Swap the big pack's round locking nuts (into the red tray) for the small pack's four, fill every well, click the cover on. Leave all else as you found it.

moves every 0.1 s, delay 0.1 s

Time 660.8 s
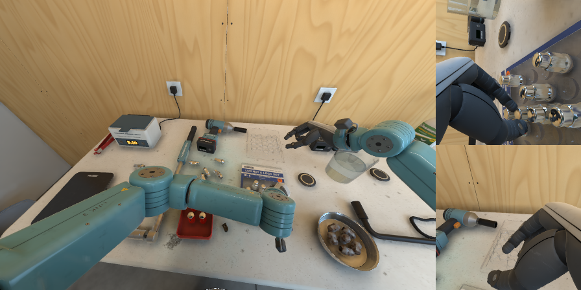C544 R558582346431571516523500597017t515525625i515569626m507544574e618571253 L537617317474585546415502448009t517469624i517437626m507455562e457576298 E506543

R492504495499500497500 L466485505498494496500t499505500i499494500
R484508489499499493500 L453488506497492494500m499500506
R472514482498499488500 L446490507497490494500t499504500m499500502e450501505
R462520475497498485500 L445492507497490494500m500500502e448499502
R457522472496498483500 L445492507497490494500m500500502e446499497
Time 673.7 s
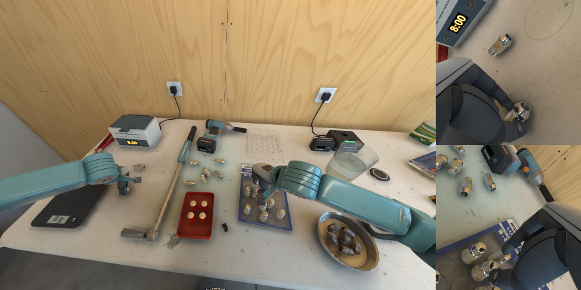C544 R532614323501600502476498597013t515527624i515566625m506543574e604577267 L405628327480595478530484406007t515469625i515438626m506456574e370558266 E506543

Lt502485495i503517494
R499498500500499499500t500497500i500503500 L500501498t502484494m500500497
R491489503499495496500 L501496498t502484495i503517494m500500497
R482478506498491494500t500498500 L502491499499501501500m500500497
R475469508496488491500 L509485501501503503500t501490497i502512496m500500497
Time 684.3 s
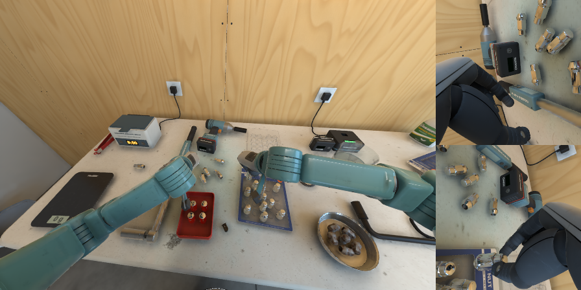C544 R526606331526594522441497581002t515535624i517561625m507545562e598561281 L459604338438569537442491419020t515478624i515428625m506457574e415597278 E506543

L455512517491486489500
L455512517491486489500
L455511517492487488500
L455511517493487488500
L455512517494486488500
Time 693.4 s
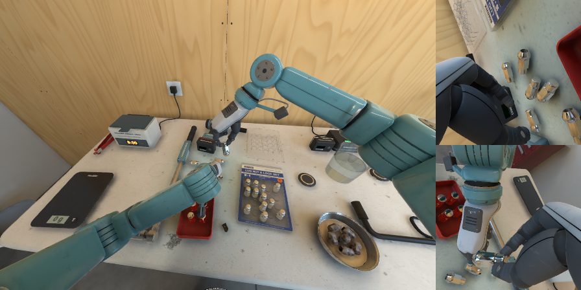C544 R506575336497598519407505464002t515535624i515561625m506545563e581543294 L481612338444569546424478439020t515478624i515429626m506456574e428600279 E506543

R538504481506484508500e542517480 L520513516487497486500e514495508
R538508479506484508500e540518477 L526512515488497487500e519493510
R538513477506483508500e538520474 L532509510490498490500
R538517475506483508500e537521470 L533506505494499493500
R537521473507484508500e535520467 L521503501497500497500
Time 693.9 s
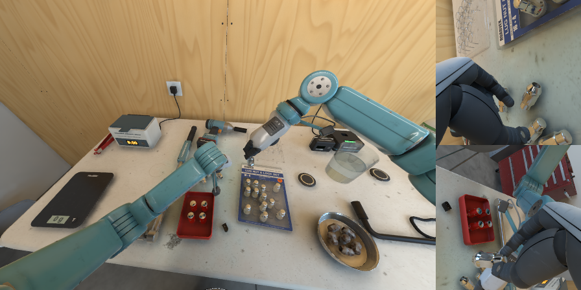C544 R526580324475593528422498437002t515535624i515561625m506545563e602553281 L496619344458586528422481440020t515478624i515429626m506456574e440597283 E506543

R535526471507484508500e533519464
R532531470506485507500
R528536469505487506500
R522539471503490505500 L500500500
R515538474502493504500
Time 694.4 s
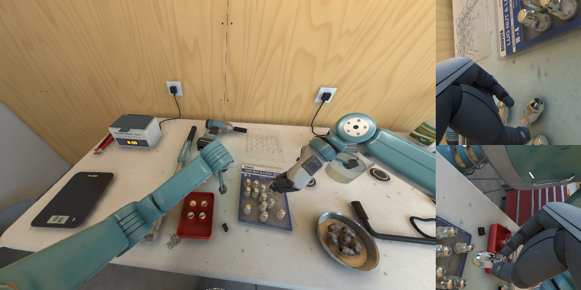C544 R540595310458586529439497421002t515535624i515561625m506545563e615561265 L498619344458587527422481440020t515478624i515429626m506456574e441597283 E506543

R508530481502495502500
R504521488
R501510494500499500500
R500503498
R500500500
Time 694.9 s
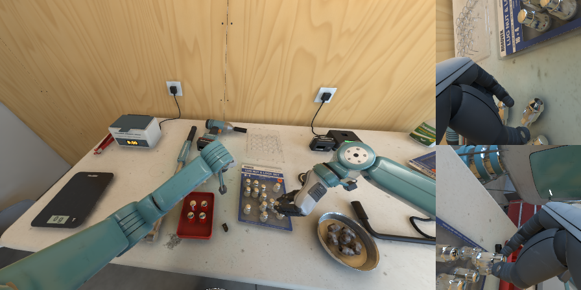C544 R544607302453584529444497417002t515535624i515561625m506545563e619566255 L498619344458587527422481440020t515478624i515429626m506456574e441597283 E506543

hold
R500500500 L500501500
R500504500500502499500 L502506500501500500500
R499510500499504499500 L503513500502499501500
R499518500499504499500 L503517500502499501500
R500523500500503499500e499505497 L500518501501500501500t500498500i500503500
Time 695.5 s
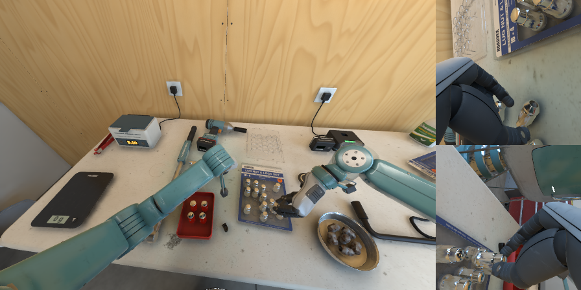C544 R543611302455585530441497420002t515535624i515561625m506545563e619567254 L499624344457586529423482439020t515478624i515429626m506456574e442598282 E506543

R500522500500502500500e499504498 L498515502t500495500i500505500
R500518500 L498510502i500505500
R500513500 L499505501501500500500t500496500i500506500
R500507500 Lt500496500i500505500
R500503500 Li500506500
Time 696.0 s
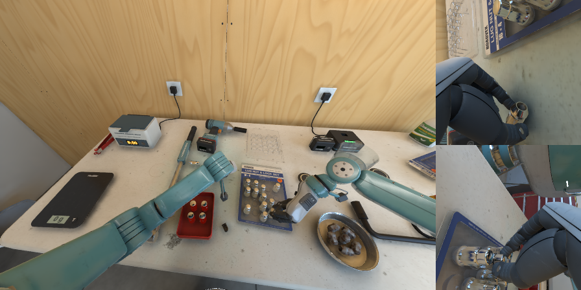C544 R543619303456584530439497421002t515535624i515561625m506545563e618569254 L498628345457585530423482439012t516473624i515435626m506456574e441599281 E506543

Rt503516494 Lt499496500i500506500
Lt499496500
Lt500497499i501505498
Lt501491497i502511496m500500498
Lt502485495i503516494m500500497
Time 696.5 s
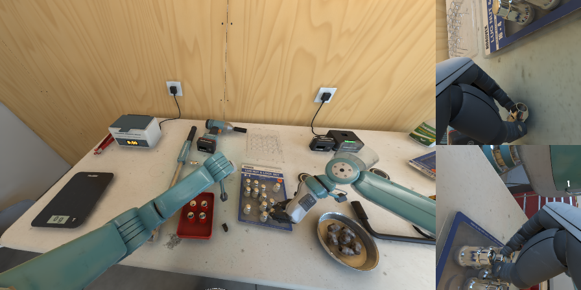C544 R543620303456584530439497421003t515535624i516561625m506545563e618570254 L498628345457585530423482439008t515470624i515439626m506456574e441599281 E506543

Rt502513496i502488496 L499500500t502487496i502512496m500500497
R500501500t501504499i501496499 L499496500i502512496m500500497
Rt500499500i500501500 L500491499t502487496i502514495m500500497
Rt500499500i500501500 L502485497502504501500t501492498i501509497m500500497
R500500499t500498500i499502500 L505482493505508502500t501495499i501507498m500500497
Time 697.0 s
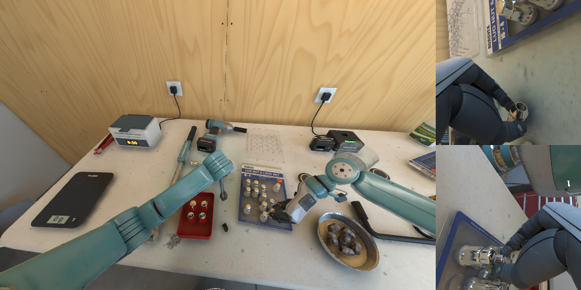C544 R543620303456584530439497421005t515534624i516562625m506545563e618570254 L498626344457585530422482440006t515469624i516440625m506456569e441599281 E506543

R500494499t500498500i499502500 L507485488508512503500t501494499m500500497
R499485500i500502500 L508488484510514503500t501491498i501509497m500500497
R498472503498501500500t500493500i500506500m500500502 L508491483511515503500t501489497i502511497m500500497
R496461505496501501500i500505500m500500504 L508492483511516503500t501487496i502512496m500500497
R491457511491502502500m500499504 L507492484511516502500t501486496i502514495
